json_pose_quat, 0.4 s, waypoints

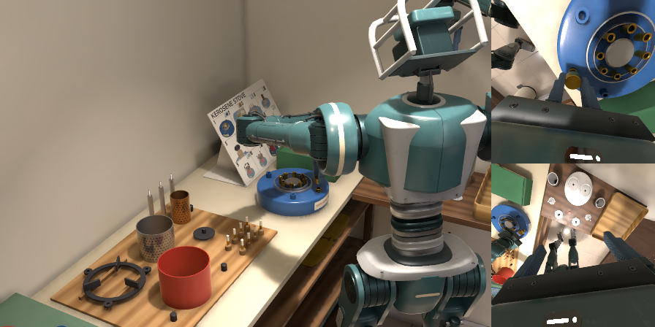R 524 -242 517, 0 0 -100, 0 -100 0, 110. L 470 144 114, 0 1 -100, 97 23 0, 29. Base. Camera -1281 575 1101, 88 -9 -46, -12 -99 -3
{"right": {"position": [0.524, -0.242, 0.517], "rotation": [0.000, -1.000, 0.000, 0.000], "gripper": 0.110}, "left": {"position": [0.470, 0.144, 0.114], "rotation": [0.004, -0.619, -0.785, -0.005], "gripper": 0.029}, "base": [0.000, 0.000, 0.000]}

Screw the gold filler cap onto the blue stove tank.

{"right": {"position": [0.524, -0.243, 0.517]}, "left": {"position": [0.470, 0.145, 0.088], "rotation": [0.007, -0.619, -0.785, -0.002], "gripper": 0.000}}
